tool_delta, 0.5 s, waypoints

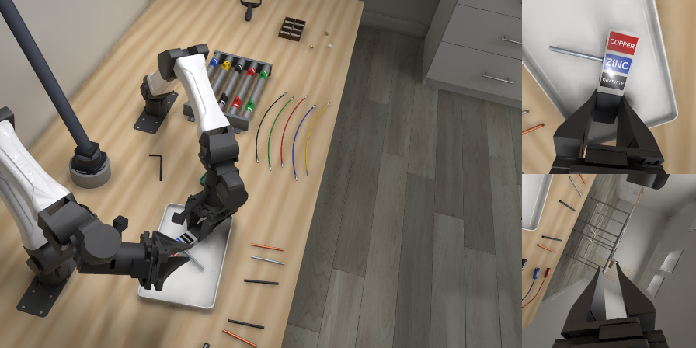R -48 859 584, 95 26 19, 11 -82 57, 24. L -39 1045 766, -9 99 -14, -73 3 68, 36. Camera 1864, 8 73 68, 99 -11 0

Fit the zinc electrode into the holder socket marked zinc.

L500500500500500500519
